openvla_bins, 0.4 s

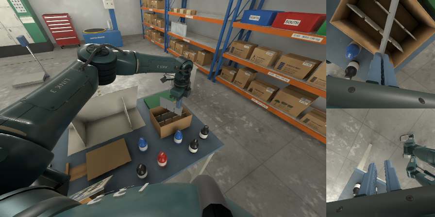R 423 127 258, 0 73 68, -29 65 -70, 16. L 81 -16 619, 1 74 68, 59 -55 59, 2. Base. Head 17 43. Camera 588, 0 -73 -68

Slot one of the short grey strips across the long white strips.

128 128 128 128 128 128 37 129 138 137 128 138 138 13 128 128 128 128 128
